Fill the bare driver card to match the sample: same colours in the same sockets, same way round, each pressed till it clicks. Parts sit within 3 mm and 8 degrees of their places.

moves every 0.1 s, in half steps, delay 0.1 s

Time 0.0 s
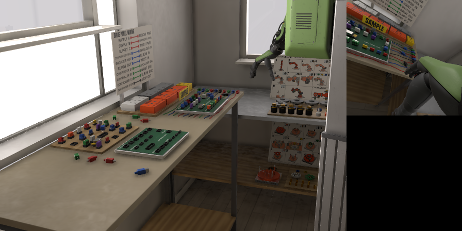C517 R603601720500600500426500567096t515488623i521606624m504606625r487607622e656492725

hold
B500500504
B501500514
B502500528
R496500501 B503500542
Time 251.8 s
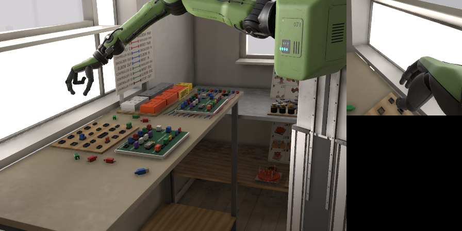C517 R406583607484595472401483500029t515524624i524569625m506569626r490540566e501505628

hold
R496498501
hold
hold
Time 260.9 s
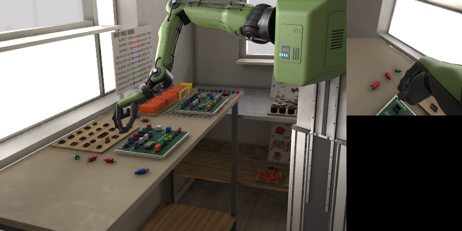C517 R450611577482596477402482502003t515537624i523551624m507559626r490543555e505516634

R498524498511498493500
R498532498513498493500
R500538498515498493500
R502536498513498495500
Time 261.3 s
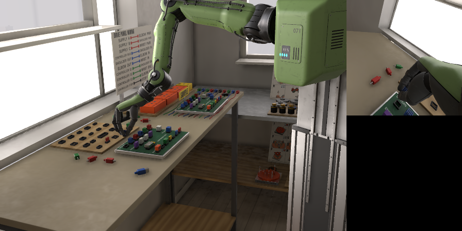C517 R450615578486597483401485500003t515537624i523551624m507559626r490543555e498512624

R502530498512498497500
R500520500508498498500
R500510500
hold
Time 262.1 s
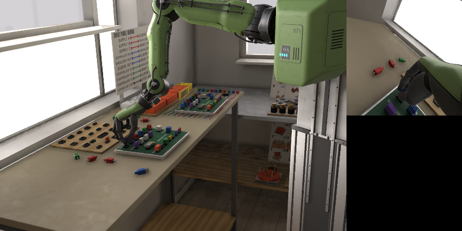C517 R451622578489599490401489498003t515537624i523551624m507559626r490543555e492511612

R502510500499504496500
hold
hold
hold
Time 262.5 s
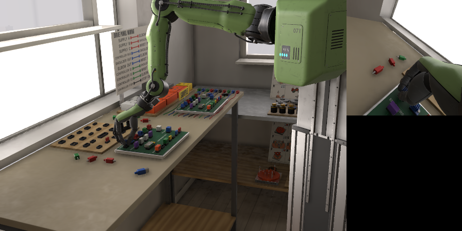C517 R451623578491599489400491501002t515537624i523551624m507559626r490543555e491512610

R503508497499498494500t499519493i500498499m499482490
R503512497498496490500t499520492m498481490
R503516497496494482500m497482490
R503516495496492480500m498481490
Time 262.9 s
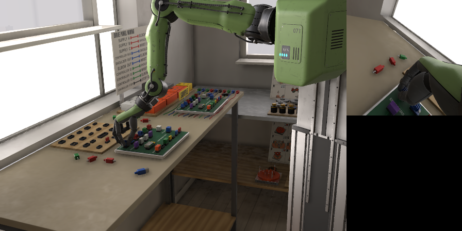C517 R451625578494599488400494500002t515538624i523551624m507559626r490543555e491512610

R504512499496494484500i498494498m501483492
Rt503521491m497485494
R507512496
hold
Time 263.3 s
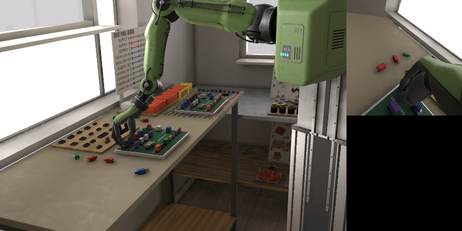C517 R450625577502599485400502497001t515539624i522549624m505561625r490543555e491512610

Rt502516494i499497498m500488496
R502506500t500505499i500499500m499495499
R500502502t499499500i500501500m499500500
R498502502500500498500t499498500i500502500m499502500
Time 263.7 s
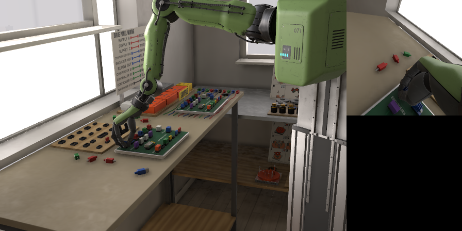C517 R450626577502599485400502497002t516538624i522549624m506561626r490543555e491512610

R500502502500500498500t499497500i500504500m500503500
Rt500496500i500505500m500504500
Rt500493500i501512501m500508500r500498504
Rt500493500i501516501m501508500r500497506
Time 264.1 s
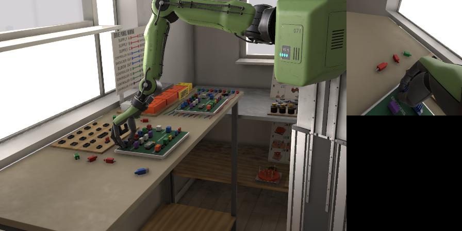C517 R450626577503599485400503496008t515534624i522552623m506563625r490543555e492512611

Rt500496501i501511502r500498508
R500496500t500499500i501504501m501505501
R500484500r500500504e500484500
R500468500m500500501e500468498
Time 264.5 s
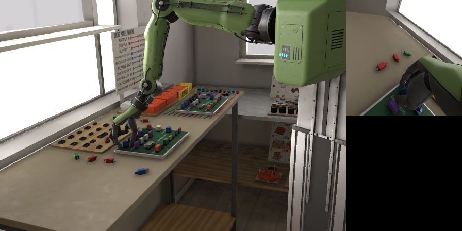C517 R451626578503599485400503496025t515528624i524566625m506570625r490540563e492512611

R500454500i500499500m500495500e500454500
R500450500m500494499r500500501e500454502
R500456500e500458500
R500472500m500498500e500472498
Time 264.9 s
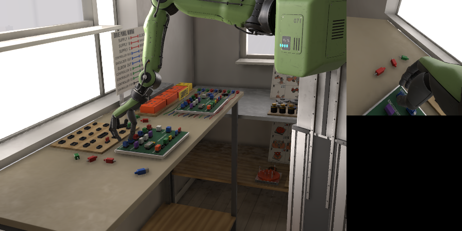C517 R450618578503599485400503496022t515529624i524565625m507567625r490540566e492504611

Re500490498
hold
hold
hold
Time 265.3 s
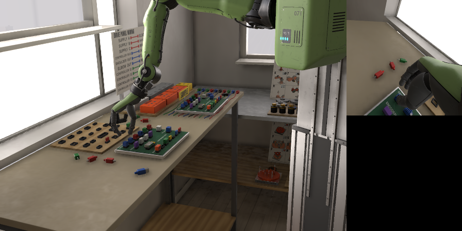C517 R450614578504599485400503496021t515529624i524565625m507566625r490540566e492500611

hold
R500500510498502498500t500497500i500503500m500503500
R498502527493506497500
R496502546489510496500
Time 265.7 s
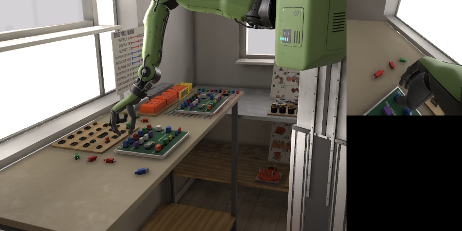C517 R450615579504599484400504497024t515527624i524567625m507567625r490540566e492500612

R493504561485514495500
R489506578480516494500
R482508592476518493500
R479510599475516491500
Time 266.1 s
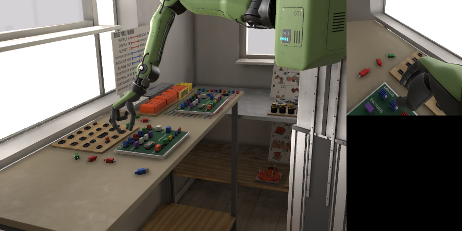C517 R448615592506596472401508507027t515526624i524568625m507568625r490540566e499505627

R480510601477514491500
R488510601482510492500
R497508603486508491500
R505506605490508490500
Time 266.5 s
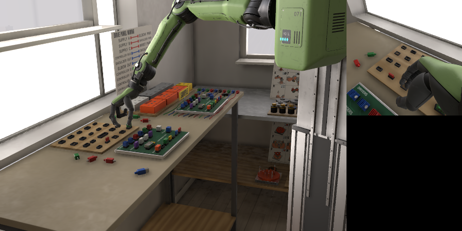C517 R445617613508590457402516514027t515526624i524568625m507568625r490540566e510514641

R509506605494510493500
R509510592500514498500
R507514574505516503500
R504516544508514506500
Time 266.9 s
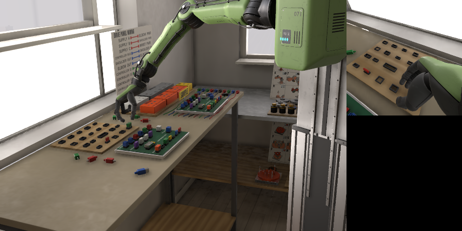C517 R447619633508588453404520521027t515526624i524568625m507568625r490540566e517520646

R502516518510512508500
R500512502508508506500
R502508498505506503500
hold
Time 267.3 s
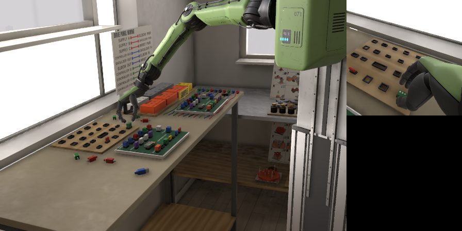C517 R447622637501590457405515529027t515526624i524568625m507568625r490540566e520522648

hold
hold
hold
R501512496510506508500
R505520495520510514500
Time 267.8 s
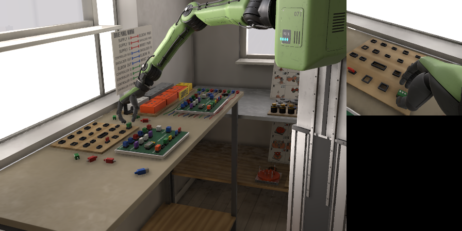C517 R447623637500591458406514530027t515526624i524568625m507568625r490540566e520522648

R507518496518510514500
R504510499511506512500
R502506500
hold
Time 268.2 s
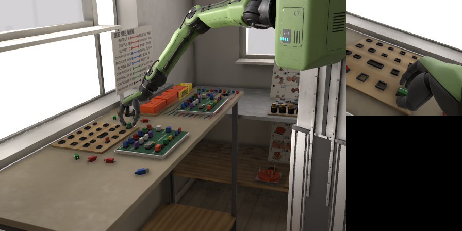C517 R448626637489594469407501537027t515526624i524568625m507568625r490540566e523526650

hold
hold
R500500502498504502500t500503500i500496500m500496500
R500502502498506502500t500504500m500495500
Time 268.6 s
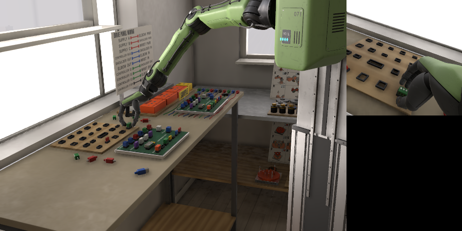C517 R447626637489594469407501537027t515526624i524568625m507568625r490540566e524527651

Ri500495500m500495500
R500500500t500503500i500495500m500495500
Rt500503500i500495500m500495500
R500498500i500495500m500495500
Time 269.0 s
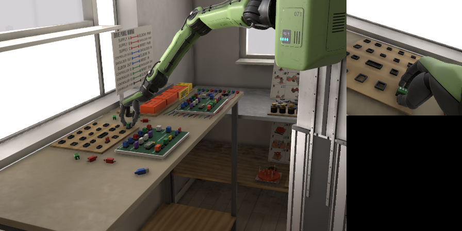C517 R447627637487594468408501539016t515530624i524561625m507562625r490540566e525527651

R498494500499498494500t500503500i500495500m500495500
R496488501495496489500t500503500i500495500m500494500
R494484501489492486500t500499500m500500499
R497482503485488487500t500506498i499497499m499497498r500500499
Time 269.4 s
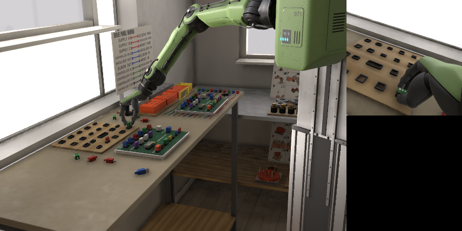C517 R447625638492594466407506537010t515531625i524557626m507557626r490540566e522524650

R498482502488488490500t501514496i498496498m499495497r500500497
R498484502490490494500t502518494i498494497m499492497
R500482500490490494500i498493497r500500497
R501478496486486493500i499491497r500500497
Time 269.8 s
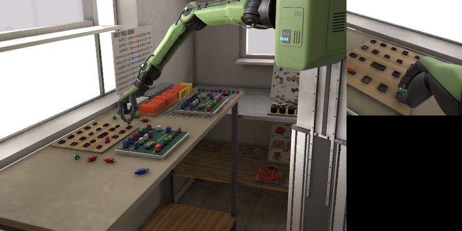C517 R447622638501590457406515529008t515534624i523557625m506557625r490540563e519522648

R504474474484480491500m500491496
R505476452483476496500t501515495r500500497
R492484428493480506500
R480494419506490517500m499492496r500501497
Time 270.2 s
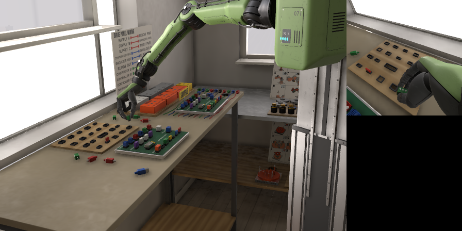C517 R448617631511585449403521514008t515533624i524556626m507557625r490540560e518521647

R476498421515498521500
R483498434517502521500
R492498444517504519500r500501498
R497496451517506519500
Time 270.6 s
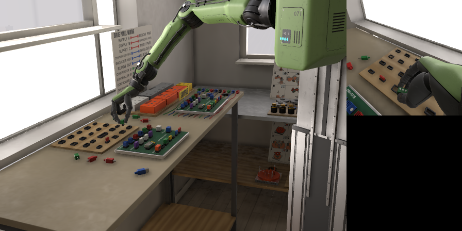C517 R443616616500591458401506513008t515533624i524556626m506557625r490541557e517520646

R507498457518508516500
R516498462518510514500
R525498466517510513500
R534496470517510511500
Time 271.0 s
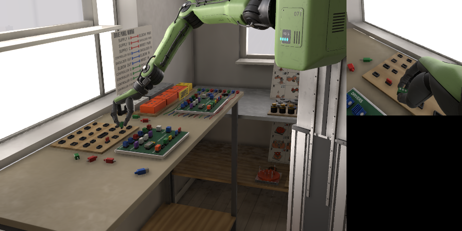C517 R444616608487595470402493519008t515533624i524556626m506557625r490542556e517520646

R547498473516510509500
R558500477516512507500
R574502475513512503500
R586504470510514500500
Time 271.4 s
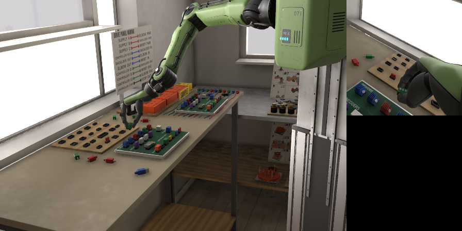C517 R454616603480596483405485525008t515533624i524556626m506557625r490542556e520523649

R586500456500512498500
R580496439489510498500
R570498427483508496500
R562500420478508495500
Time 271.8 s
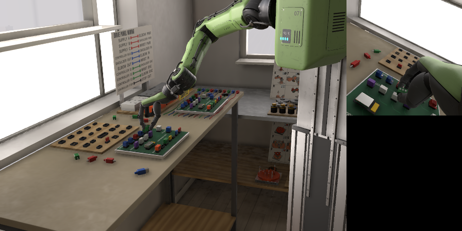C517 R471616593480596482407487534008t515533624i524556626m506557625r490542556e532537653

R552502421478504495500
R543506429480502494500
R530516450487502495500
R516524472492504494500
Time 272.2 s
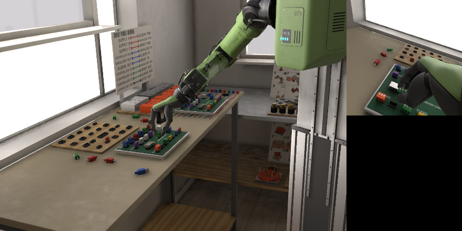C517 R482616577483594469408495538008t515533624i524556626m506557625r490542556e548561648

R506528488499504494500
R501522496
hold
R502504500500500500500
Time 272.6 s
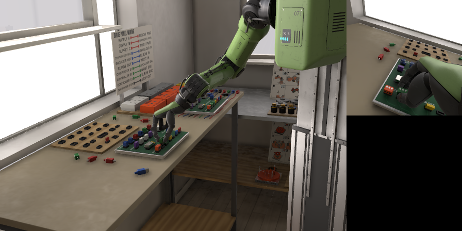C517 R483621574485594469408499540008t515533624i524556626m506557625r490542556e555571642

hold
hold
R498502502500504500500
R497506503500506498500
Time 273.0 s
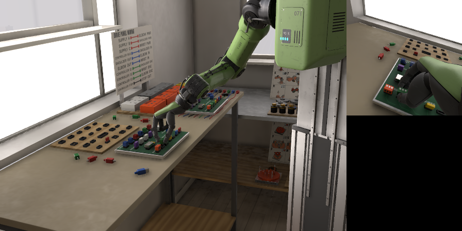C517 R483621574486594468408499540008t515533624i524556626m506557625r490542556e555571642

R497510503i498491496r500501500
R498510502
hold
hold
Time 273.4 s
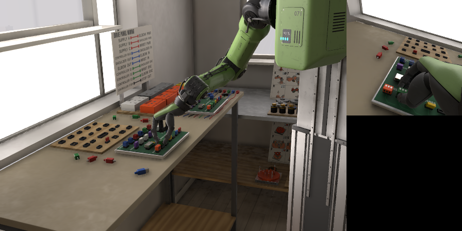C517 R483623575486594468409500542008t515533624i524556625m506556625r490543556e555572641

hold
R498508502t501520493i497489496m500491496
R499514504500500498500t502521493
R499518506m499490496
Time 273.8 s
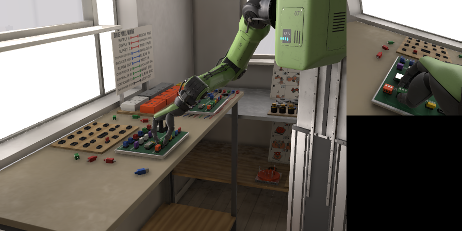C517 R483623575486594468409500542007t515533624i524556625m507556625r490543556e555572641

R499522506
hold
hold
hold
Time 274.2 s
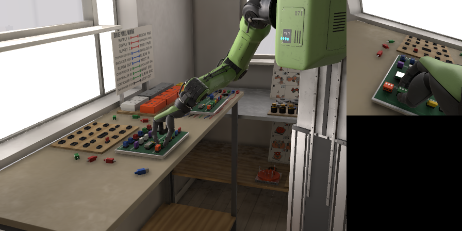C517 R483625575486594467409501542007t516534624i524556625m506556625r490543556e556573640

R498506502t500515495i498491497m500492497
R498502500t500505499i499497499m500497499
R498502498t500499500i500501500m500501500
Rt500498500i500502500m499502500
R500502500t500497500i500503500m500503500
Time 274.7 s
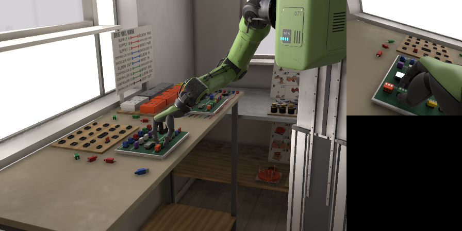C517 R483625575486594468409501542009t516532624i523557626m507557626r490543556e556573640

Ri500503500m500503500
Rt500498500
Rt500501500i500504500m500504500r500498504
R500490500t500501500i500503500r500497506e500492500
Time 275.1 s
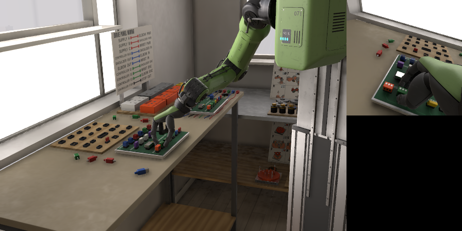C517 R483625575486594468409501542016t515530624i523561626m506561626r490543556e556573640

R500474500r500497507e500476500
R500458500r500499506e498460500
R500448500e497452503
R500442500e495448503
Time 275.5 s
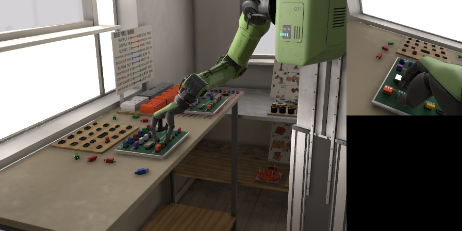C517 R483620575486594468409501542018t516531624i523563626m506564626r490540563e556569640

R500446500r500500501e497450503
R500456500e502456498
R500470500e505464495
R500484498e503482495
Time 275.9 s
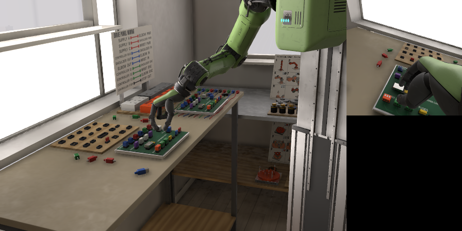C517 R483609575486594468409501542018t516531624i523563626m506564626r490540566e556558640

hold
R500500500
hold
hold
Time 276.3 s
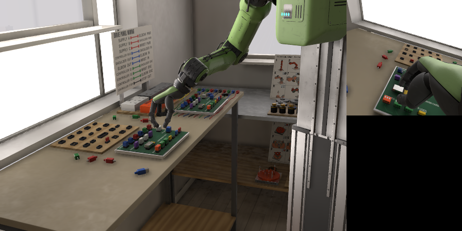C517 R483608575486594468409501542018t516531624i523563626m506564626r490540566e556556640

R491502504504500501500t499499501i500501500m500501500
R477504509509500502500
R460506513515498501500t500499500
R447508518519498502500
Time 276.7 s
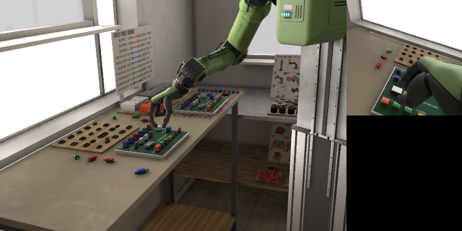C517 R481608576486595471409500542019t515530625i523564626m506564626r490540566e555557639

R432512526523498501500
R421514530527498500500
R409516535528500498500
R406516538527502494500
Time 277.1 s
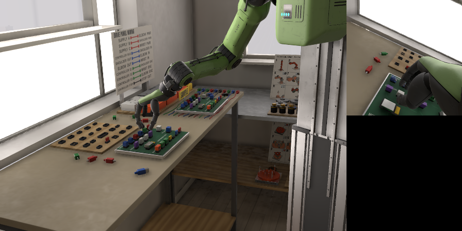C517 R468611581486598486408493540020t515529624i523564626m506565626r490540566e549561633

R404514540527502492500
R404514540524502490500
R408512539520504489500
R414512538516504488500
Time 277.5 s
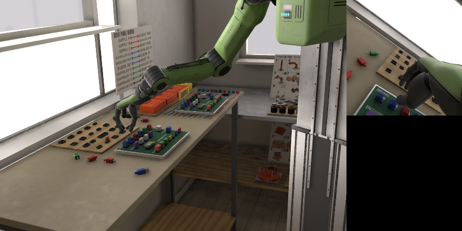C517 R448615589492600504408491539020t515529624i523564626m506565626r490540566e536564621

R428514535510502492500
R441516530506502492500
R462520523503500493500
R478522513501500494500
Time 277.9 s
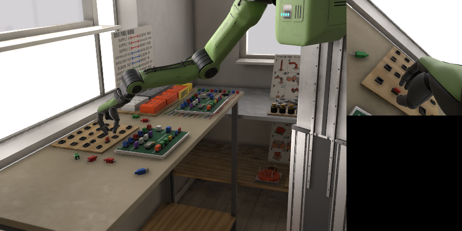C517 R433619596500599512409496540020t515529624i523564626m506565626r490540566e524563610

R493520506501500496500
R498514502501498496500
hold
R500502502500500500500
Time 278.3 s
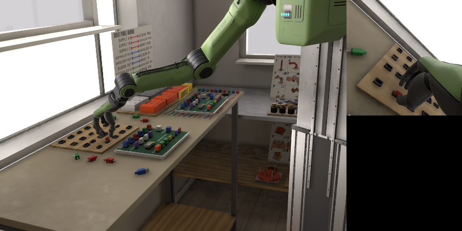C517 R431623598505599513408499540020t515529624i523564626m506565626r490540566e521562605

hold
hold
R500512500500498500500t500504500i500495500m500495500
R502524500498496500500t500505500i500494500m500494500
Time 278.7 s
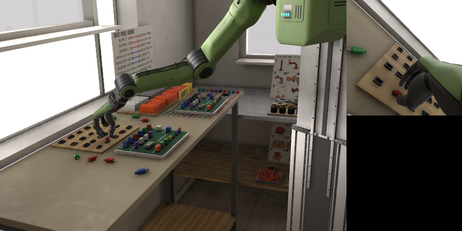C517 R431623598505599513408499540020t515529624i523564626m506565626r490540566e521562605

R502520500500496500500t500505500i500494500m500494500
R500508502500498500500t500505500i500494500m500494500
R500500500t500504500i500494500m500494500
Rt500504500i500494499m500494499
